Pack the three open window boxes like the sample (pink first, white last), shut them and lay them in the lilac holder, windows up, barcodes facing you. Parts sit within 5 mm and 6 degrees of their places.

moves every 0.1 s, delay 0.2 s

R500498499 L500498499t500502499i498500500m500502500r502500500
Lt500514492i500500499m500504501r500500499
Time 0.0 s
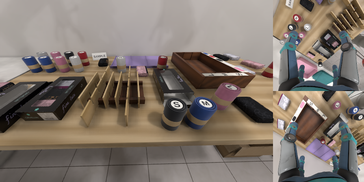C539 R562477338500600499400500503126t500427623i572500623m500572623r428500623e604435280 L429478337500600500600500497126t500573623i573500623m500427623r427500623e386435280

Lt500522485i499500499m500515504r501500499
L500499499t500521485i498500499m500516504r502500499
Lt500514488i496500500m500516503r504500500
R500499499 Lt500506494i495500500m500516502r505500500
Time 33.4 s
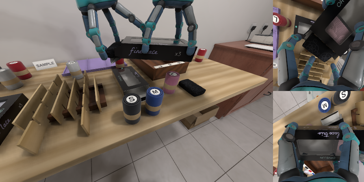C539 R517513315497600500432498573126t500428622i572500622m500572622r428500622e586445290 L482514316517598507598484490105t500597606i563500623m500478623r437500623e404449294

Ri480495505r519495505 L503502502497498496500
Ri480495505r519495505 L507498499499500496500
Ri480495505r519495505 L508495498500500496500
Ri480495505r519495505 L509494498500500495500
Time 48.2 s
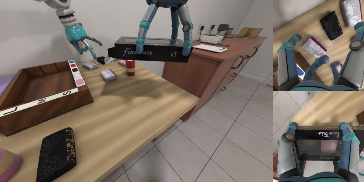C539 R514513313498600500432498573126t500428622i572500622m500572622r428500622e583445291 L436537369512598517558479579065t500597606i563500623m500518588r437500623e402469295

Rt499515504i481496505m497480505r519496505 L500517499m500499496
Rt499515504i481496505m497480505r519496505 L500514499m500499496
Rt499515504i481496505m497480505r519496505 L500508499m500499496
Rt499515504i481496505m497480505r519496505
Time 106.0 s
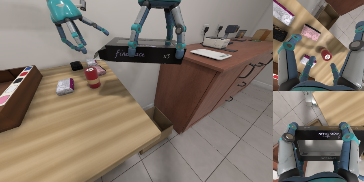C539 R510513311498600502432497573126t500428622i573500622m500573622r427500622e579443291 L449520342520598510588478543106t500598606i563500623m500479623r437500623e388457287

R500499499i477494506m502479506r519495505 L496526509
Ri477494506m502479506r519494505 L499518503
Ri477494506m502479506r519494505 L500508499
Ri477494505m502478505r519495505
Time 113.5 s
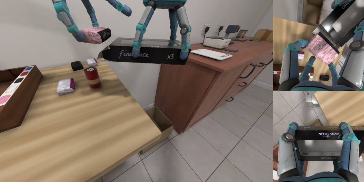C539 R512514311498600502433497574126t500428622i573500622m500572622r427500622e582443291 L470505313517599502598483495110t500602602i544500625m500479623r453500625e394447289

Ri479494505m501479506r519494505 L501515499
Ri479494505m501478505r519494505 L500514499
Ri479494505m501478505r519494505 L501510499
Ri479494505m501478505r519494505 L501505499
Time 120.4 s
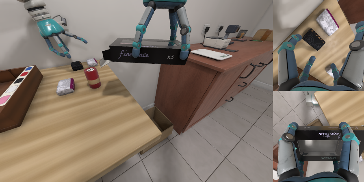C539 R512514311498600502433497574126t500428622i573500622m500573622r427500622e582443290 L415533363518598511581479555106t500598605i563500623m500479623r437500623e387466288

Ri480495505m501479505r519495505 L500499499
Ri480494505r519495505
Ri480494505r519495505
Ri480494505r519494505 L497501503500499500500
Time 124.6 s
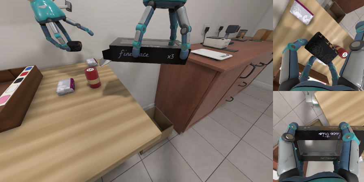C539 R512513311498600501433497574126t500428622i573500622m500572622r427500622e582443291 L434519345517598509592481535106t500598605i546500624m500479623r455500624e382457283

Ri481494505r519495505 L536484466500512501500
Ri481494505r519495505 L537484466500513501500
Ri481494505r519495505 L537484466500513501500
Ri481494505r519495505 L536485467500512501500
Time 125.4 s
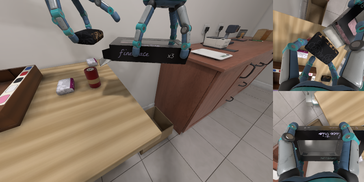C539 R512513311498600502433497574126t500428622i573500622m500572622r427500622e582443291 L465506317516599503599484499106t500598605i546500624m500479623r455500624e389448287

R499498499500499500500i481494505r519495505 L505497495
Ri481494505r519495505
Ri481494505r519495505
Ri481494505r519495505
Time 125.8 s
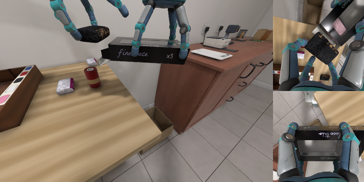C539 R512513311497600501432497573126t500428622i573500622m500572622r427500622e582443291 L469505313517599502598484494106t500598605i546500624m500479623r455500624e392447288

Ri481494505r519495505 L502501499
Ri481494505r519495505 L506504498500499500500
Ri481494505r519495505 L506508498
Ri481494505r519495505 L504513499500499500500e504503503
Ri481494505r519495505 L503514499
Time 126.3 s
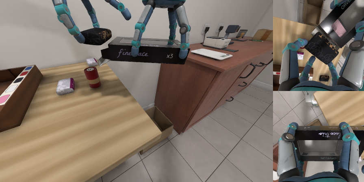C539 R512513311497600501432497573126t500428622i573500622m500572622r427500622e582443291 L471506313517599502599484495106t500598605i546500624m500479623r455500624e393448289

Ri481494505r519495505 L504511499
R500499499i481494505r519495505 L506507499
Ri481494505r519495505 L507503499
Ri481494505r519495505 L508501499
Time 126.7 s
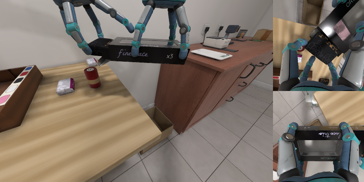C539 R512513311497600501432497573126t500428622i573500622m500572622r427500622e582443291 L473512313517599502599483496106t500598605i546500624m500479623r455500624e395450290

Ri481494505r519495505 L507500500
Ri481494505r519495505 L505499500
Ri481494505r519495505 L502499499
Ri481495505r519495505
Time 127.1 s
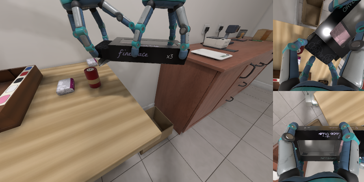C539 R512513311497600501432497573126t500428622i573500622m500572622r427500622e581443291 L476513313517599502599484496106t500598605i546500624m500479623r455500624e398450292

Ri481495505r519495505
Ri481495505r519495505 Li499500500r502500500
Ri481495505r519495505 Li512500499r487500499
Ri481495505r519495505 Li513500499
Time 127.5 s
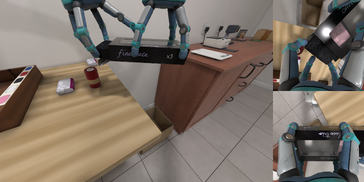C539 R512513311497600501432497573126t500428622i573500622m500572622r427500622e582443291 L476513313517599502599483496106t500598605i546500624m500479623r455500624e398451292

Ri481495505r519495505 Li513500498r487500499
Ri481495505r519495505 Li509500499r490500499
Ri481495505r519495505 Li506500500
Ri481495505r519495505
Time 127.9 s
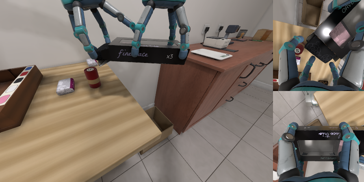C539 R512513311497600501432497573126t500428622i573500622m500572622r427500622e582443291 L476513313517599502599483496106t500598605i558500623m500479623r443500624e398451292

Ri481495505r519495505 Li501500500
Ri481495505r519495505
Ri481495505r519495505
Ri481495505r519495505
Ri481495505r519495505
Ri481495505r519495505
Ri481495505r519495505
Ri481495505r519495505 L499501498
Ri481495505r519495505 L497504498500501499500
Ri481495505r519495505 L498504498500501497500
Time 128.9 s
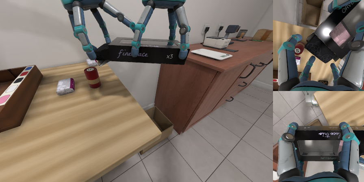C539 R512513311497600501432497573126t500428622i573500622m500572622r427500622e581443291 L476513313517599502599483496106t500598605i563500623m500479623r438500623e398451292

Ri481495505r519495505 L503501498500500496500
Ri481495505r519495505 L507497498500500495500
Ri481495505r519495505 L508495498500501495500
Ri481495505r519495505 L509494499500500495500
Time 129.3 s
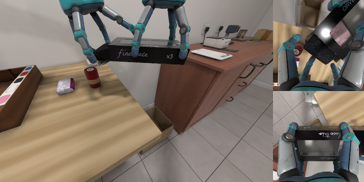C539 R512513311497600501432497573126t500428622i573500622m500572622r427500622e582443291 L477515312521598502598479495106t500598605i563500623m500479623r438500623e397452292

Ri481495505r519495505 L510494499500500496500
Ri481495505r519495505 L512495498499500496500
Ri481495505r519495505 L512497498499500497500
Ri481495505r519495505 L512498499500500498500
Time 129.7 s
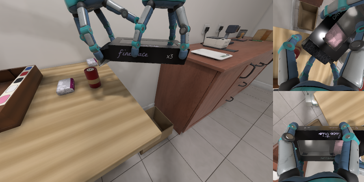C539 R512513311497600501432497573126t500428622i573500622m500572622r427500622e582443291 L481513312528596502596473495106t500598605i563500623m500479623r438500623e397453292

Ri481495505r519495505 L512498499501500498500
Ri481495505r519495505 L511498498500500498500
Ri481495505r519495505 L508499499
Ri481495505r519495505 L505499499
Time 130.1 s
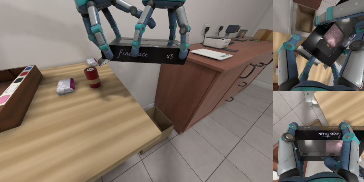C539 R512513311497600501432497573126t500428622i573500622m500572622r427500622e581443291 L486513312531595501595469495106t500598605i563500623m500479623r438500623e400454293

Ri481495505r519495505
Ri481495505r519495505
Ri481495505r519495505
Ri481495505r519495505
Ri481495505r519495505 L494497500501500500500
Ri481495505r519495505 L486495501
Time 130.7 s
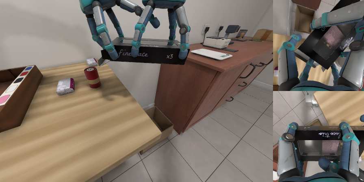C539 R512513311497600501432497573126t500428622i573500622m500572622r427500622e582443291 L488513312532595501595469495106t500598605i563500623m500479623r438500623e401455294

Ri481495505r519495505 L480492501
Ri481495505r519495505 L477489501500501501500
Ri481495505r519495505 L475485500501500502500
Ri481495505r519495505 L474481500501500503500
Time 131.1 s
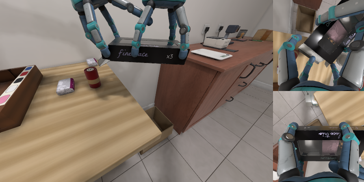C539 R512513311497600501432497573126t500428622i573500622m500572622r427500622e582443291 L483511312532595502595468495106t500598605i563500623m500479623r438500623e397454292

Ri481495505r519495505 L477481500500500503500
Ri481495505r519495505 L483485499500500503500
Ri481495505r519495505 L491491499
Ri481495505r519495505 L497496499
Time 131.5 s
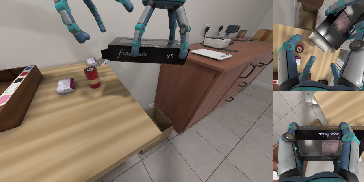C539 R512513311497600501432497573126t500428622i573500622m500572622r427500622e582443291 L472505313528596502596472495106t500598605i563500623m500479623r438500623e389450287

Ri481495505r519495505
Ri481495505r519495505
Ri481495505r519495505
Ri481495505r519495505 B500500494
Ri481495505r519495505 B500500479
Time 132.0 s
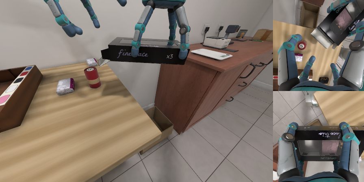C539 R512513311497600501432497573126t500428622i573500622m500572622r427500622e582443291 L470503313527596502596473495106t500598605i563500623m500479623r438500623e388449286

Ri481495505r519495505 B499500460
Ri481495505r519495505 L502498499 B498499447
Ri481495505r519495505 B497497443
R501499500i481495505r519495505 B498495444
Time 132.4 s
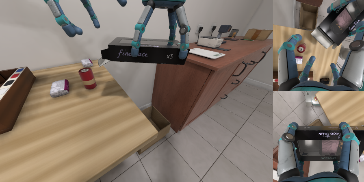C539 R512513311497600501432497573126t500428622i573500622m500572622r427500622e583443289 L470503313527596502596473495106t500598605i563500623m500479623r438500623e389449288

Ri481495505r519495505 B499493452
Ri481495505r519495505 B500491467
R499499500i481495505r519495505 B500489485
R498498499i481495505r519495505 L498499498
